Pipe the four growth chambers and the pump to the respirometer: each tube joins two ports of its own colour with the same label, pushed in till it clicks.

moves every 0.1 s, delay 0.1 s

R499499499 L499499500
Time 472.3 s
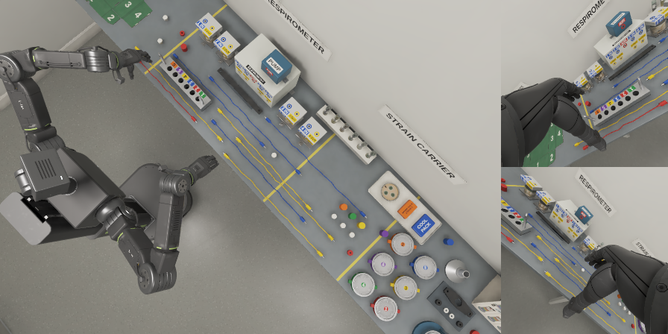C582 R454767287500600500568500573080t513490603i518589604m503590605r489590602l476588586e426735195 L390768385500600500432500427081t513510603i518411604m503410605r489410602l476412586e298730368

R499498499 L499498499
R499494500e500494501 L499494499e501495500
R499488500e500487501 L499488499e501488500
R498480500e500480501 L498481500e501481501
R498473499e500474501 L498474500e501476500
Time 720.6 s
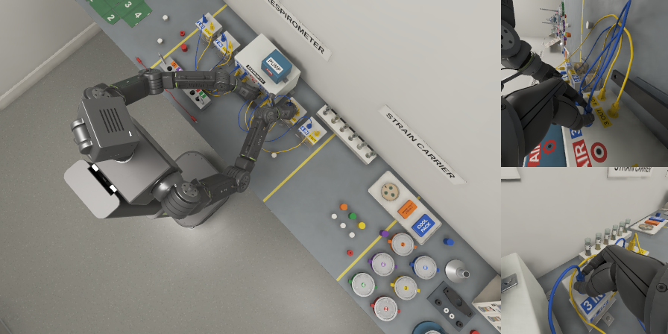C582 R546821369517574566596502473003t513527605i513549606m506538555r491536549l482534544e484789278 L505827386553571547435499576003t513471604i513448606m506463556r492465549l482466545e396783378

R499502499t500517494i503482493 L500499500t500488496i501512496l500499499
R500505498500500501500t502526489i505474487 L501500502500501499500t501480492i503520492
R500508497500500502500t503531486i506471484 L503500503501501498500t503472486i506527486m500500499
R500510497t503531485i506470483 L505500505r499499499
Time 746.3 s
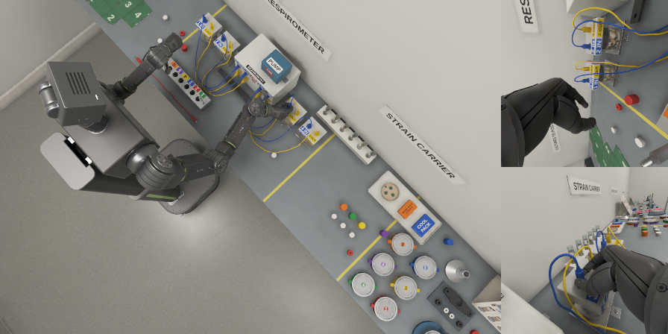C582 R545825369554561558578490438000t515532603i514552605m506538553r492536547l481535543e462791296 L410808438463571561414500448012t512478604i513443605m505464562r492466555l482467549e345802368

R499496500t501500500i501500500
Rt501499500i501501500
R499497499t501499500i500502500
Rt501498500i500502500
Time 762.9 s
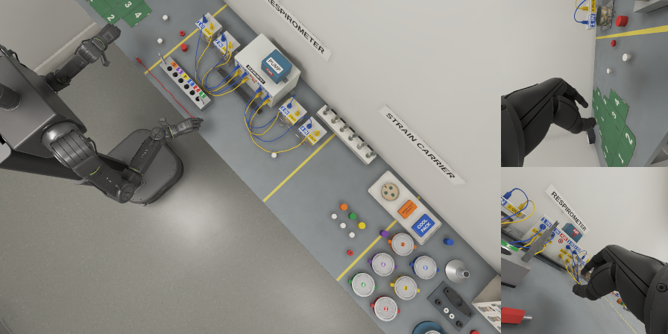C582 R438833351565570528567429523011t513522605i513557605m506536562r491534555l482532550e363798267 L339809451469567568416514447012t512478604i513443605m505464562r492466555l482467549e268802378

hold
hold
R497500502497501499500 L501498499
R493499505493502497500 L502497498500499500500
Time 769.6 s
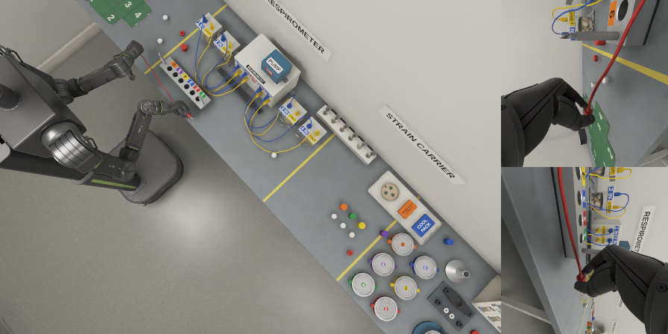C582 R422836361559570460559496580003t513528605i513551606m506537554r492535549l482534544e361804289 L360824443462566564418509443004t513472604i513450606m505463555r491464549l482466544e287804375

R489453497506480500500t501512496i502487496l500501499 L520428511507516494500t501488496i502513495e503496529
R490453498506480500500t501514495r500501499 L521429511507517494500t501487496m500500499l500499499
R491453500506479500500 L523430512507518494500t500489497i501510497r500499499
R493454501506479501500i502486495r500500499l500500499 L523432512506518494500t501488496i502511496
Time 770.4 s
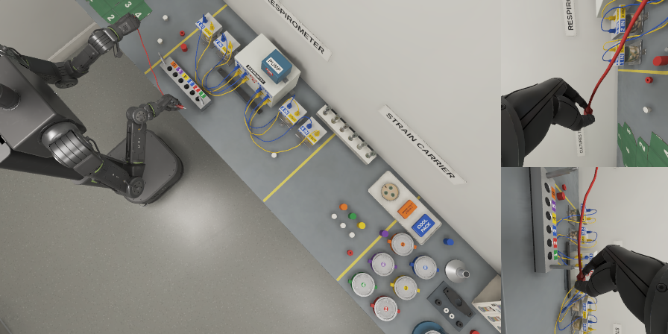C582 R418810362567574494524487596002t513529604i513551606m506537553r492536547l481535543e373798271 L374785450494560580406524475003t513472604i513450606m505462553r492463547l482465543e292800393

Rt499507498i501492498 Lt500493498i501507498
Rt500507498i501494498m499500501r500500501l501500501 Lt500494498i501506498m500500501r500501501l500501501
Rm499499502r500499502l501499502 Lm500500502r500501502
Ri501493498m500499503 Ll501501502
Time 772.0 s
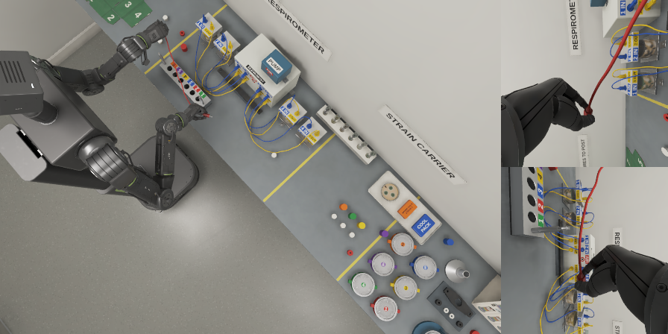C582 R452808350567574496521486597003t513529604i513552606m506537556r492535549l482534544e405797259 L408783438497559580406525478004t513473604i513450606m506463556r492464549l482466545e322799384

B530440500
B528443499
R498499500 B526447499
B523453500
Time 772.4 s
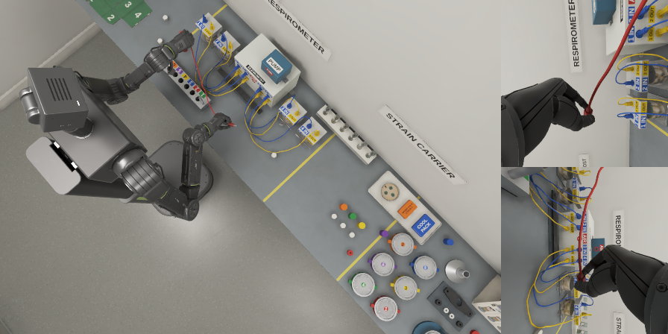C582 R479809340567574496521486597003t513529604i513552606m506537556r492535549l482534544e431797249 L435783428497559581406525478004t513473604i513450606m506463556r492464549l482466545e349799374

B519461500
B515470500
B510479499
B505489500
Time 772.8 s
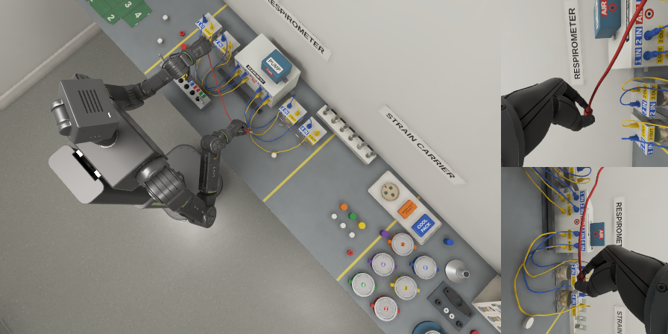C582 R495809334567574496521486597003t513529604i513552606m506537556r492535549l482534544e449797242 L452783421497559581406525478004t513473604i513450606m506463556r492464549l482466545e367799368

hold
hold
hold
hold
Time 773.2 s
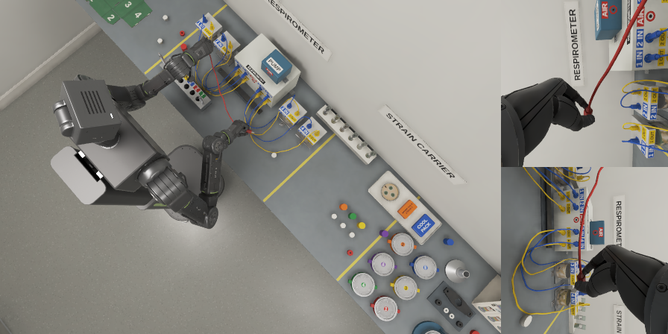C582 R495808333567574496521486597003t513529604i513552606m506537556r492535549l482534544e452797241 L452783421497559580406525478004t513473604i513450606m506463556r492464549l482466545e369799366

hold
R500491504500497500500 L502501494500503501500
R498481512500493499500 L504503489500506503500
R498471525500487498500 L509507481499513506500
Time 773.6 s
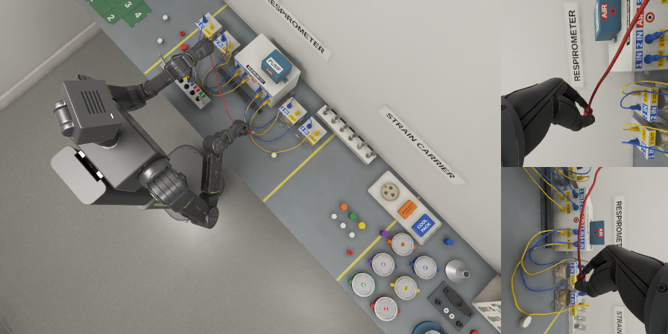C582 R496807334567574497520486597003t513529604i513552606m506537556r492535549l482534544e452797241 L453783420498559580405525479004t513473604i513450606m506463556r492464549l482466545e370799367

R500467536499482498500 L517510476498518508500
R504466546498478498500 L526511473498522510500
R509465553498477498500t499508498i501491498r500500501l500500501 L534512474498524510500t501492498
R514464557498476498500t500509497i502490497r500501500 L542510477498524510500t502491497i501508498m500500499
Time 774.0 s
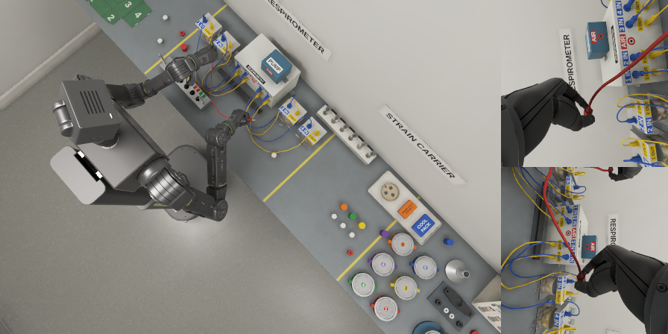C582 R496798345568573508502487599003t513529604i513551606m506537556r492535549l482534544e462796249 L459786413507561579401516496004t513473604i513450606m506463556r492464549l482466545e369799369

R519463559498477499500t500511497i502489497m500500499r500501499l500500499 L548509482498524510500t501489497i501509497m500500498r500500499l500500499
R523463561497477499500t501512496i502488496m500500498r500501498l500501498 L554508486498523509500t501489497i501511497
R526466561497478499500t501513496i502487496 L558510488498523509500t501488496i502512496m500500498r499499498e536474532
R528472560497478499500t501514495i502487495m500501498 L558515488498524508500t501487496l500499499e535472531
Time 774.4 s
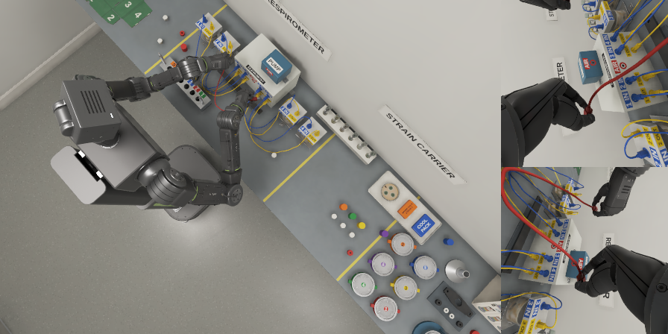C582 R502787364566572522478491597002t512529604i513551606m506537554r492536548l482535544e477790264 L475789408520563575402505521003t513472604i513450606m506463554r492464548l482466544e376795375

R526483557498477498500 L554523487498525508500i502512496
R520500548499476497500t501513495r500500499 L542536481498526507500
R512519537500476496500 L528548474499526506500
R503536523501478496500 L511557469499524504500
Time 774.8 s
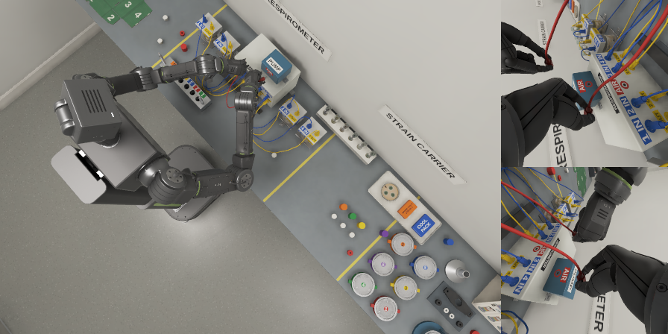C582 R510784384559571537452495587002t512529604i513551606m506538553r492536547l482535543e488779279 L493800402534567566413496549003t514472604i513450606m506463553r491464547l482465543e387787383

R498550513502480496500 L500563467500523503500
R497558509502482495500 L494565471500521502500
R500560509503484495500 L493563477500518502500
R505548511502488496500 L499549489500513501500
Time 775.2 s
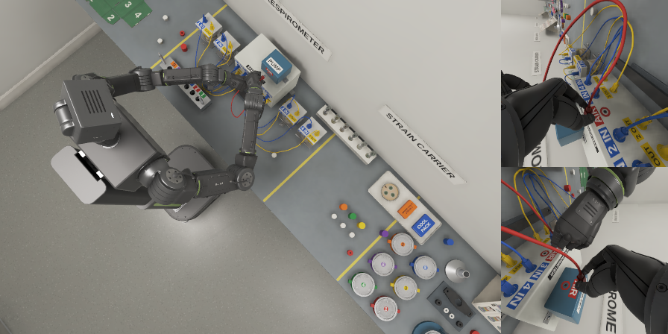C582 R510798388554568548436496577002t512529604i513551606m506538553r492536547l482535543e488779278 L493817393545568558425494566003t514472604i513450606m506463553r491464547l482465543e384788383

R509531512502492498500 L504532499500508501500
R508515509 L506516504
Lt500489496i502510496
Rt502509498i501491498 Lt499493498i501507498
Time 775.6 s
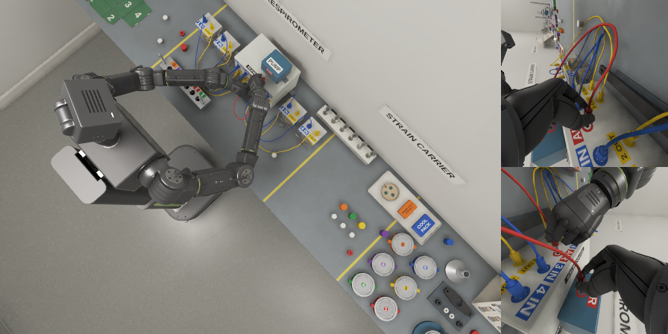C582 R512808392551566555429497571002t512529604i513551606m506538553r492536547l482535543e488779281 L495828392549569554431493572003t514472604i513450606m506463553r491464547l482465543e384788383

Rt501506499i500494499m500499501r500500501 Lt499494498i501506498m500500501r500501501l500501501
Rt502507498m500499502l501499501 Lm500500502
Rr500499502l501499502 Lr500501502l500501502
Rm500500502 Lm500500502
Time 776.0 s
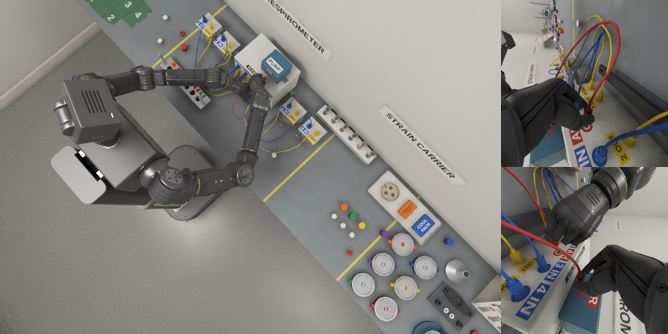C582 R513809392551566555429497571002t513529604i513552606m506537554r492536548l482534544e488779281 L495828393549569553431493572004t513472604i513449606m506463555r491465549l481466544e385787384

hold
hold
R498499500
hold
Rt499507498i501493498r500500501
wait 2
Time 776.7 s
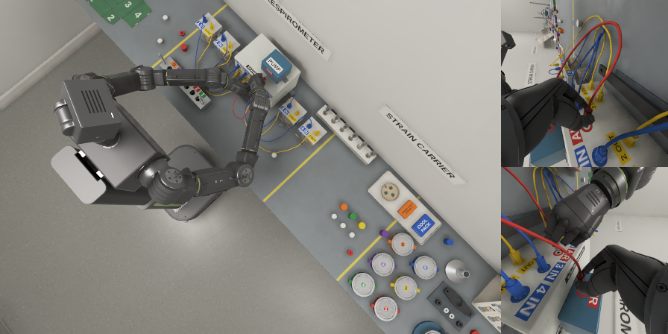C582 R512809392551566555429497571002t513529604i513552606m506537556r492535549l482534545e488779281 L495828393549569553431493572004t513472604i513449606m506463556r491465550l481466545e385787384

hold
R499499500499500500500
R502499502498499502500 L500498502498501502500
R504498504496498504500 L501498505497502503500
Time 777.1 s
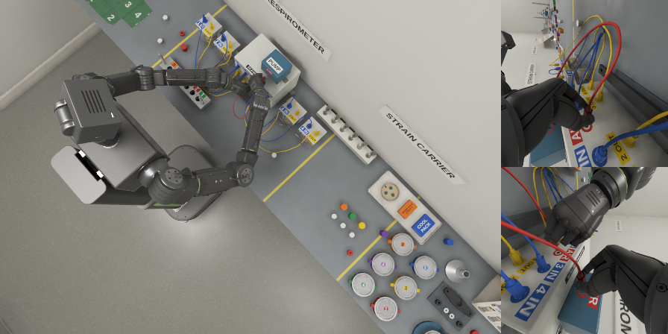C582 R512809392551566555429497571003t512529604i513551606m506537556r492535550l482534545e488779281 L495828393549569553431493572004t513472604i513449606m506463556r491465550l481466545e385787384

R506498505 L503498507
R505498506 L503499507
R505499505 L504498505
R504498503 L503499504
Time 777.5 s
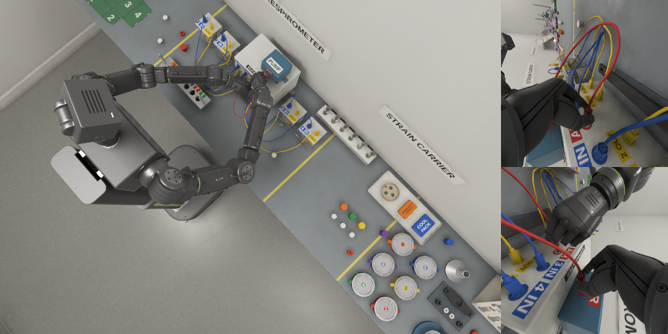C582 R514809393548570553428497569003t512529604i513551606m506537556r492535550l482534545e489777285 L496828394548571551433493574004t513472604i513449606m506463556r491465550l481466545e387785386

R502498502
hold
Ri501492498
Rt501509497i502491497r500500499
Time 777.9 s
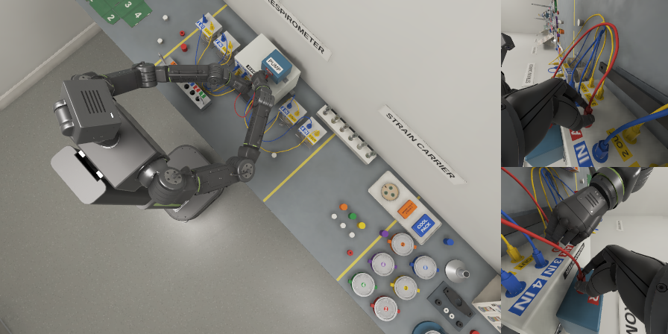C582 R515808394548570553428497569002t512529604i513551606m506537556r492535550l482534545e489776286 L497827395548572551433493574004t513472604i513450606m506463556r491465550l481466545e388784386

Rt501510497i502490497m500500499l500500499 L500499500
Rt501511496i502489496m500500498r499501498 Lt501492498i501507498l501500500
Rt500512496i501488496l500501499 Lt501491498i501508498m500500499
Rt500513496i502487496m500500498r500501498l500501499 Lt500490497i501509497r500499499l501499499
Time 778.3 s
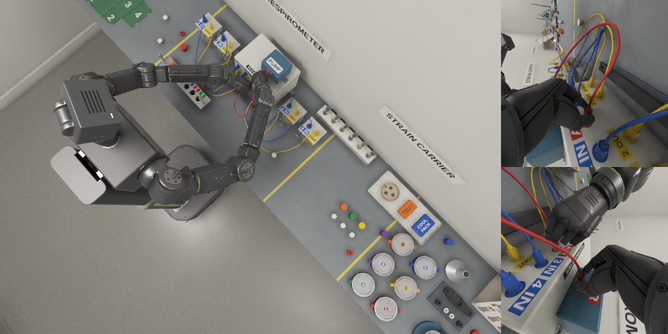C582 R515808394548570553428497569002t513529604i514551606m506537555r492535549l482534544e489776286 L497827395548572551433493574004t513472604i513450606m506463556r491465550l482466545e388784386

Lt500489497i501511497m500500498r500499498
Rl500500499 Lt500489496i502512496m500500498l500499498
Ri501487495 Lt500488496i502513496
Rt501517493i502483493 Lt501484494i503516494
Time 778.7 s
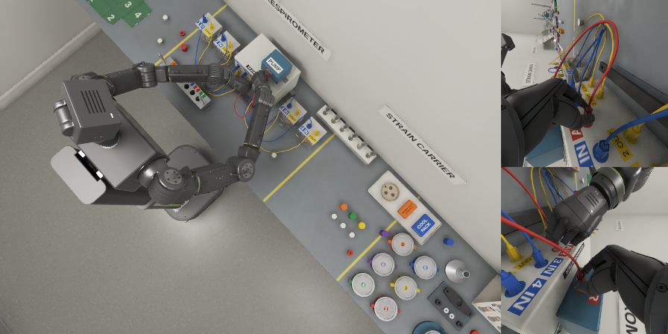C582 R515808394548570553428497569002t513529604i514551606m506537553r492536547l482535543e489776286 L497827395548572551433493574003t513471604i513450606m506463554r491464548l482465544e388784386

R501500502500501500500t502525488i504475488m500500501 L501499502499501501500t501477490i504523489
R502500504500502500500t503529485i505472485 L503499504499502501500t502473487i505527486
R504499505t502526488i504474487m500501500 L504498505t502476489i504524488r500500499
R506499506t502528486i505471485 L505499506499501500500t502474487i504527486
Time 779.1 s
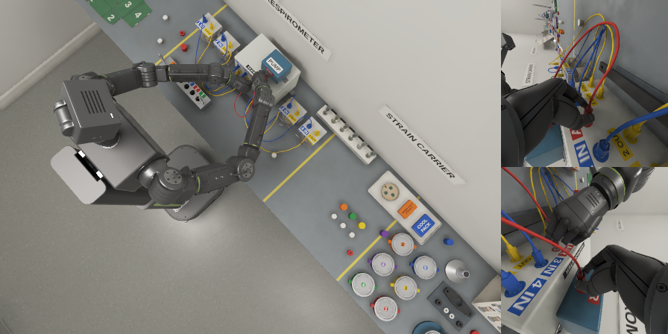C582 R515808395548570553429496570001t514531604i513551606m506537554r492536547l482535543e488776287 L497827396548572550434493575002t514471604i514450606m506463553r491464548l482465543e389783387

R507499506503501502500i506471485 L506499507497501497500t502473486i505528485
R508499506506500505500 L506500508494500494500
R508501504510500509500 L505501508489500490500
R508500503513500511500 L503500508487500488500t500473487
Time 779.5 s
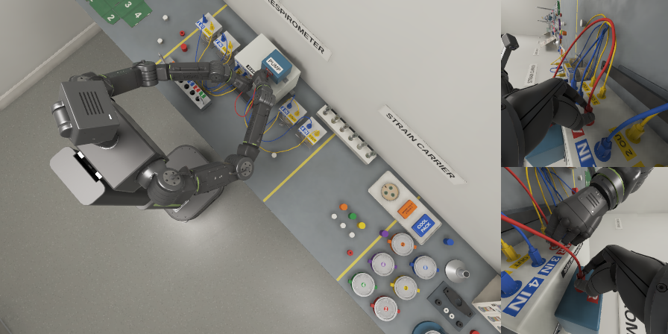C582 R516808396547570554429494570001t515531604i513550606m506538553r492536547l482535543e488776289 L498827396550573547434496575001t515470604i514450606m506463553r491464547l482465543e390782387

R507500503511501509500
R506501503 L503500507494499494500
R503501501 L501501504
R501501500t499520492i504478491 L499502501t499481492i503521491
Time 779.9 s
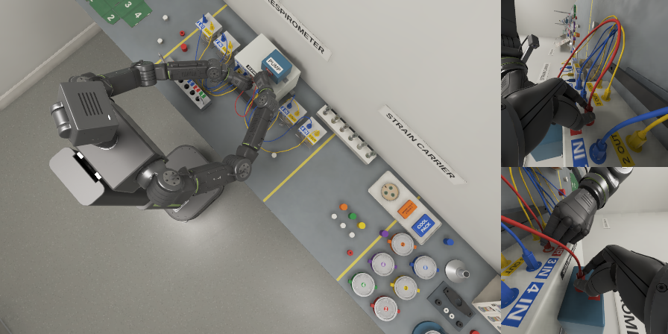C582 R516808396540568561430479569001t515531604i513551606m506538553r492536547l482535543e486778288 L498827397557572539435511575001t516470604i514450606m506463553r491464547l482465543e388783388

R500501499t499506498i501493498 L498502500t500494498i501506498
R499501498t500499500i500501500 L498501500t500501500i500499500
Rt500499500i500501500 L498501499t500501500i499499500
Rt500498500i500501500 Lt499502500i499499500
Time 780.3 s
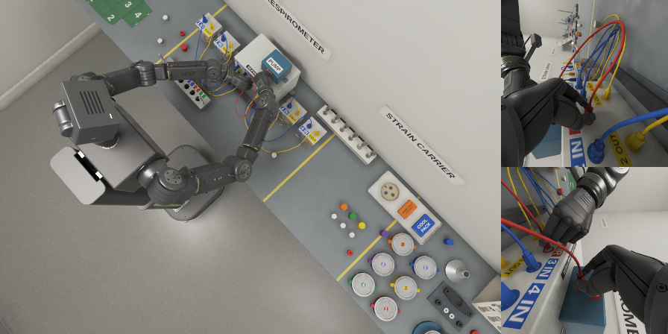C582 R517808396540568562431478569003t515529604i513552606m506538553r492536547l482535543e486779287 L498827397558572539435513575003t516471604i514448606m506463553r491464547l482465543e387783387

Rt500498500i500502500 Lt500502500i500499500
Rt500494500i500505499m500500502r500500501l500500501 Lt499506500i499495499m500500502r500500501l500500501
Rt499495500m500499504r500498503l500499503 Lt498505500r500500503l501502502
Rt498496500i500502499m499499506r500498505 Li499497500m500501506r500501503l501502505
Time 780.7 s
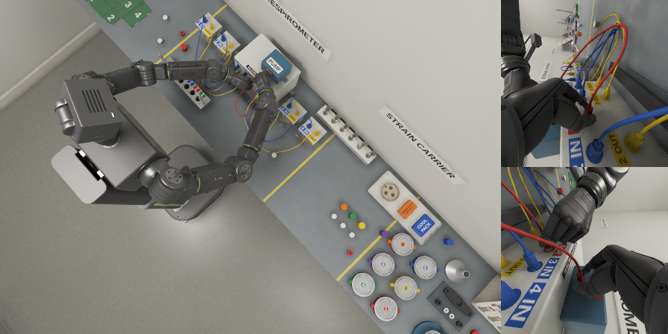C582 R517809396540568562431478569007t515526604i513555606m506538554r492536547l482535543e486779286 L498828397558572539435513575008t515474604i514446606m506463554r491464547l482465543e386784388

Rm499499506r500499503l501499504 Lm500501506r500502505l500501503
Rt498499500m500500502l500500503 Lt499500501m500500505r500501503
Rm500500502r500500502 L498498499r500499503l500500501
Rm500500502l500500501 Lm499500502r500500502l500500501
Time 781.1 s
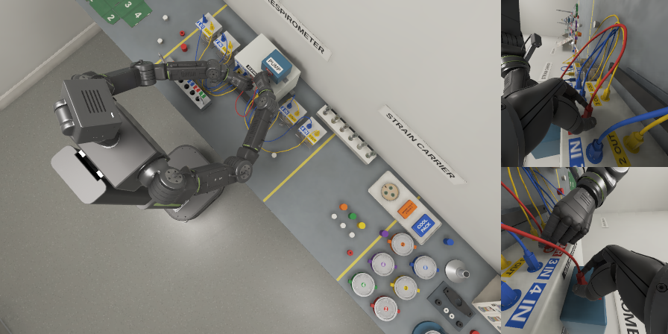C582 R516809396540568562431478569012t513522604i513557605m505537560r492534551l482534547e486779286 L498828397558572539435513575012t514478604i513443606m506464560r492466552l482467547e386784387

Rl500500501 Lt499500500l500500501
Rr500500503l501499502 Ll500500501
Rm500500501r500500502l500500501 Lr500500501l501500501
Rl500500501 Ll501500501
Lr500500501
Ll500500501
R497499498l501499500 L496500495501499498500
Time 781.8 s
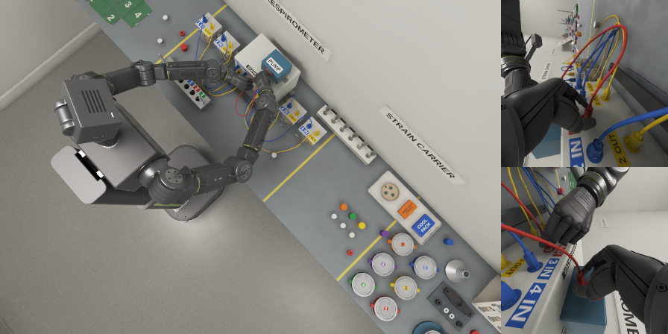C582 R516809396540568562431478569012t513522604i513557605m505537562r492534555l482533550e486779286 L498827397558572539435513575012t512478605i513443606m505464562r492466555l482467549e386784388

R494500495502501501500 L492500489502497494500
R490500493502502501500 L490500487502496493500
R488500492503503501500
R490500493503503501500
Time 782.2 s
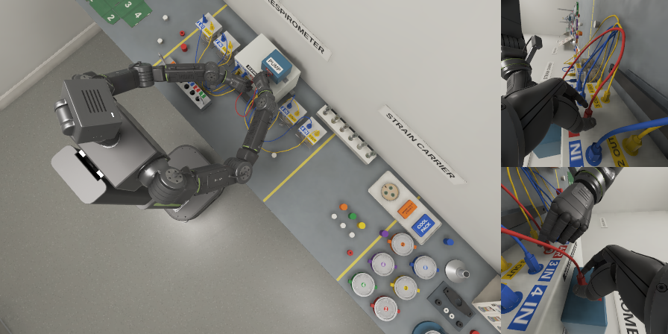C582 R515809395540567562432477569012t513522604i513557605m505537562r492534555l482533550e486780284 L496828395560569541433514573012t512478605i513443606m505464562r492466555l482467550e383786386

R493500495
hold
Ri500501500 Lt500499500i500503500
Rt500504500i500497500 Lt500495500i500507500
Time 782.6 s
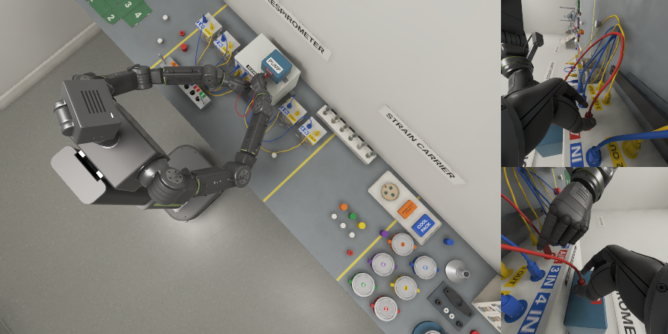C582 R513809393541566563434475570012t513522604i513557605m505537562r492534555l482532550e485782281 L495828394561567542433515572012t512478605i513443606m505464562r492466555l482467550e381788385

Li500507500
Rt500504500 Lt500495500i501508500
Rt500504500i500496500 Lt500495500i501508500
Lt500495500i501508499
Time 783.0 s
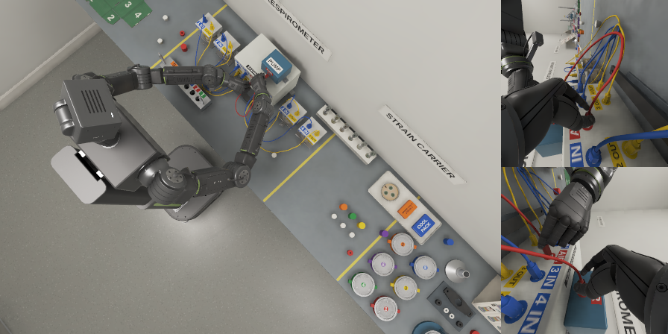C582 R513809393541566563434474570007t513526604i513555605m505537562r492534555l482532550e485782281 L495828394561567542433515572004t513473605i513450606m505464562r492466555l482467550e381788385

Rt500504500i500496500 Lt500495500
Rt500504500i500496500 Lt500496498i501505498
Rt500504500i500496500 Lt501490497i502512496m500500498r500500498l500500499
Rt500504500i501496500 Lt501488496i502513495m501500497l501500498
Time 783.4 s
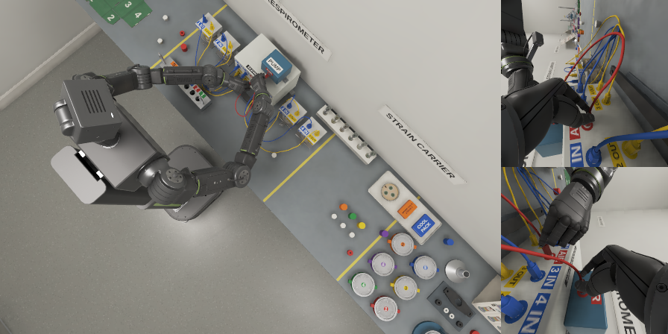C582 R513809393541566563434474570001t513530604i513550605m505537562r492534555l482532550e485782281 L495827393561567542433515572000t513471605i514455606m505464562r492466555l482467550e381788385

Rt500499500i501496500 Lr500500497
Rt500502499i500499499 Lm500500497l501500498
Rt500507498i500495498m500500499r500500499l500501499 Lr500500498l500500498
Rt501510497i501494498m500500497r500500497l500500498 Lm500500497r500500498l500500498
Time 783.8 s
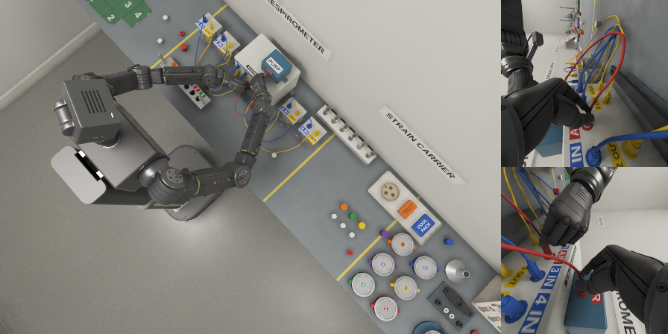C582 R513809393541566563434474570000t513530605i514547605m505537562r492534555l482532550e485782281 L495828393561567542433515572000t513471605i514456606m506464559r492466553l483467547e381788385

Rt500508498i501493498
R500498500t500508497m500500497l500500498 L500499500m500500497r500500498l500499498
R502497501i501492497m500500497r500500498l501500498 L501498502
R504497504r500500498 L504497504m500500498r500500498l500499498
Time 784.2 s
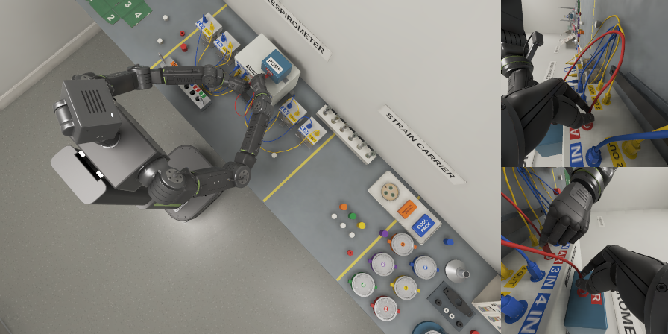C582 R513809393541566563434474570000t513532604i513547605m505537559r492534552l482533548e485782281 L495828394561567542433515572000t513471605i514456606m505464556r492466550l482466545e381788385

R507497506t500508497m500500497r500500498l500500498 L507497507
R508497507t500509497r500500498 L508498508
Rm500500498r500500498l500500498 Lm500499499r500499499l500499499
R507500506m500500498r499501498l500501498
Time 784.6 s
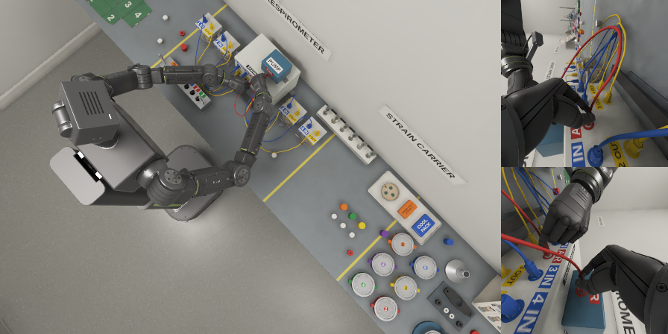C582 R513808394541566563433474570000t515532604i514547605m505537556r492534550l482533545e485781283 L496827394561568542433515572000t514471605i514456606m505464554r492466549l482465543e383786386

hold
R506501505
Rm500501498r500501499l500501499 Lr499499499
hold
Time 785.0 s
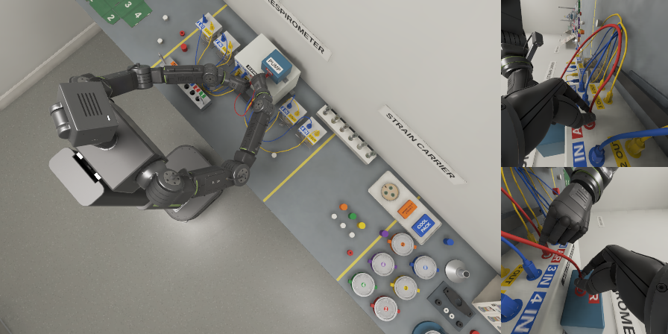C582 R514808394541566563433474570000t516532604i514547605m505537554r491535548l482534544e485781284 L496826394561568542433515573000t515471605i514456606m505463553r492465548l482465543e384786386

R505501504 L506501507
R504501503 L508501509
L509501509
R504501503 L509501510
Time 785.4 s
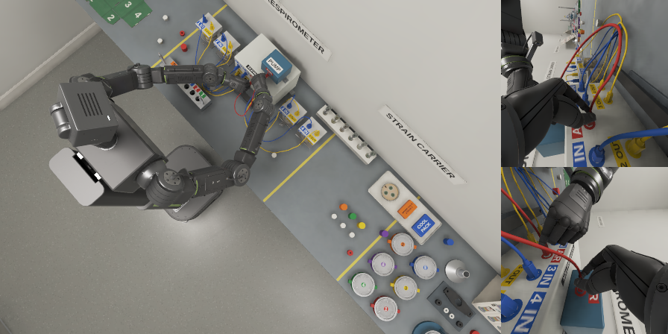C582 R514808394541566563433474570000t516532604i514547605m505538552r492535547l482535543e485781284 L496826394561568542433515573000t516471605i514457605m505463553r491464547l482465543e384786386

hold
L506501507
hold
hold
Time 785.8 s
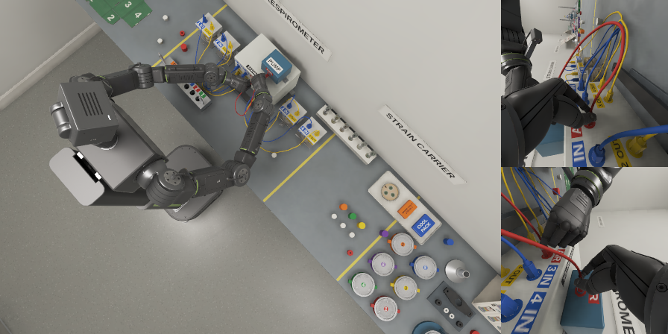C582 R514808394541566563433474570000t516532604i514547605m505538552r492535547l482535543e485781284 L497827395561568542433515573000t516472605i514457605m505463553r491464547l482465543e385785386

L505501506
R508501506 L502501503
R510502508 L498501501
R512502508 L498501500
hold
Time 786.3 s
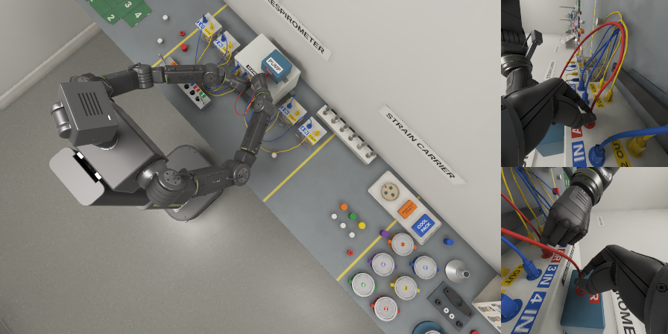C582 R514808394541566563433474570000t517532604i514547605m505538552r492535547l482535543e485781284 L497827395561567542433515572000t515471605i514456605m505463553r491464547l482465543e385786386

R511501506
hold
hold
R507501504 Lt499491497i502509497
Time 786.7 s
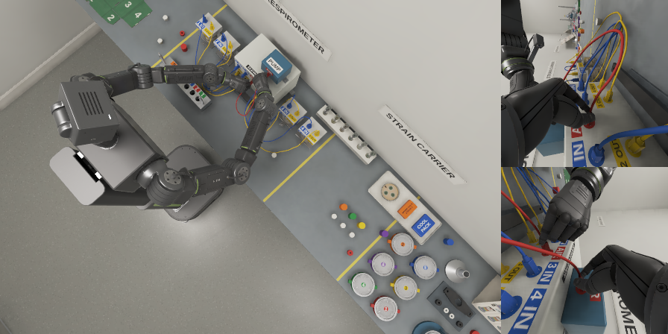C582 R515808395540566563433474570000t517532604i514547605m505538552r492535547l482535543e485781285 L497827395561567542433515572000t514471605i514456606m505463553r491464547l482465543e384786386

Lt499493498i501507498m500500502r500500501l501501502
Lm500500503r500500502
Lr500501503l501501502
Lm500500502l500501502
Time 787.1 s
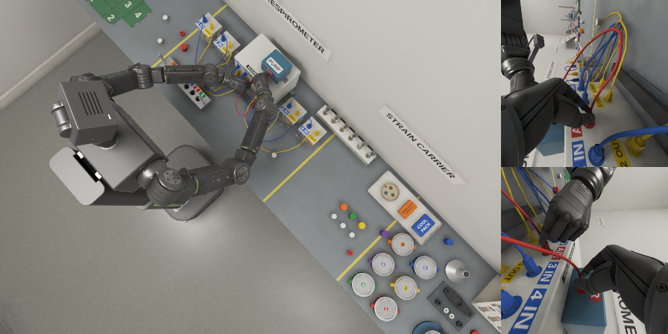C582 R515808395540566563433474570000t517532604i514547605m505538552r492535547l482535543e485781285 L497827395561567542433515572000t514471605i514456606m505463556r491465550l482466545e384786386

hold
hold
L502502502
L503503502
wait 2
